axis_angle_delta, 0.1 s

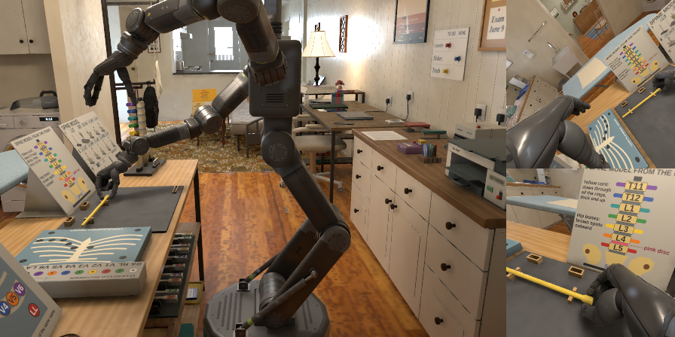R 574 78 793, -2 50 -86, 100 5 0, 9, tips 15 30 124, 15 63 126, 6 43 74, -10 40 66, -21 39 60. L 418 347 1168, 0 4 -100, -100 0 0, 96, tips 15 12 123, 21 -106 124, 4 -106 125, -13 -107 122, -28 -104 102. Base. Camera 15 1517 1297, 1 -96 -27, -100 -1 -2

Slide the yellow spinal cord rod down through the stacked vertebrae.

right position: 0.0 0.0 -0.1; rotation: 0.27 0.59 -0.76 0.1; gripper: 0.2; thumb: 0.0 0.4 0.0; index: 0.1 -0.7 0.0; middle: 0.0 0.0 0.0; ring: 0.0 0.0 0.0; little: 0.0 0.0 0.0
left position: 0.0 0.0 0.0; rotation: 0.83 -0.32 0.45 0.1
base: 0.0 0.0 0.0
